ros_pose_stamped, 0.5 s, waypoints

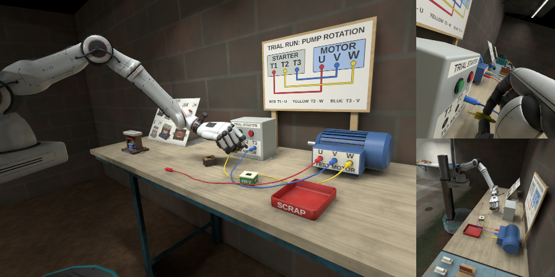R 554 -659 828, 20 -51 -84, -34 -84 43, 0, tips 25 50 155, 26 80 157, 9 64 88, -14 61 79, -32 60 72. Base. Camera -342 -950 1111, 88 42 -22, 42 -91 -8
pose: {position: {x: 0.5541, y: -0.6586, z: 0.8281}, orientation: {x: 0.948, y: -0.141, z: 0.143, w: 0.247}}
gripper: {position: 0.0002}
thumb: {thumb_x: 0.0253, thumb_y: 0.0503, thumb_z: 0.1547}
index: {index_x: 0.0260, index_y: 0.0798, index_z: 0.1567}
middle: {middle_x: 0.0092, middle_y: 0.0637, middle_z: 0.0883}
ring: {ring_x: -0.0144, ring_y: 0.0612, ring_z: 0.0787}
little: {little_x: -0.0316, little_y: 0.0595, little_z: 0.0716}
base: {forward: 0.0000, left: 0.0000, turn_left: 0.000}

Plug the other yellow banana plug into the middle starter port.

pose: {position: {x: 0.5775, y: -0.6661, z: 0.8280}, orientation: {x: 0.947, y: -0.145, z: 0.145, w: 0.249}}
gripper: {position: 0.0005}
thumb: {thumb_x: 0.0267, thumb_y: 0.0584, thumb_z: 0.1505}
index: {index_x: 0.0269, index_y: 0.0734, index_z: 0.1533}
middle: {middle_x: 0.0092, middle_y: 0.0637, middle_z: 0.0881}
ring: {ring_x: -0.0147, ring_y: 0.0615, ring_z: 0.0785}
little: {little_x: -0.0306, little_y: 0.0595, little_z: 0.0726}
base: {forward: 0.0001, left: 0.0002, turn_left: 0.000}
